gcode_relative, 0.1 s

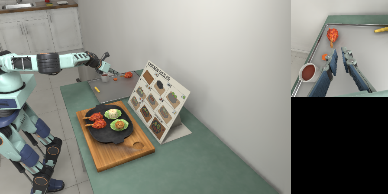R 591 289 104, 53 56 -63, 72 -69 -1, 15. Base. Camera 697 -1159 807, 6 85 -53, 100 -7 -1

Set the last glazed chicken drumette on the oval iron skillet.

G91 G1 X5.0 Y18.0 Z-4.2 A0.1 B0.1 C0.6 S14.8
